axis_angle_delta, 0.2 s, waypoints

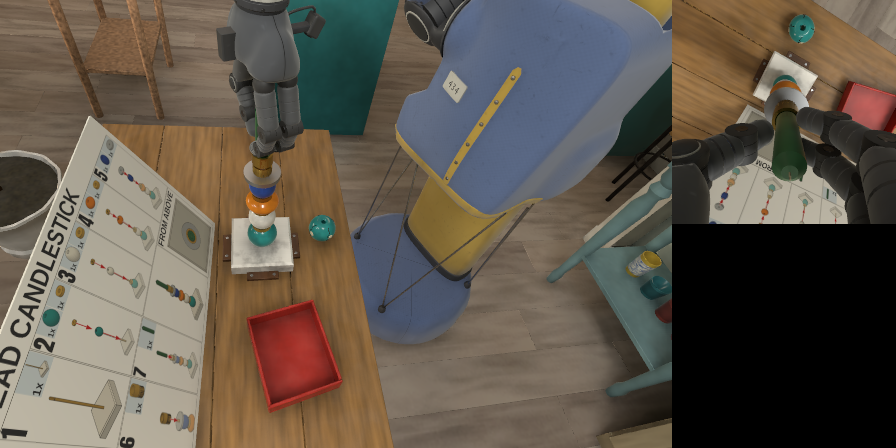R 665 10 294, 0 0 -100, 0 100 0, 17, tips 0 -21 176, 15 20 178, -15 17 177. Camera 862 399 663, -44 -44 -79, -82 54 16

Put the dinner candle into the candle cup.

position: 0.0 0.0 0.9; gripper: 2.5; thumb: 0.0 -0.4 0.0; index: 0.0 0.2 0.0; middle: 0.0 0.6 0.0
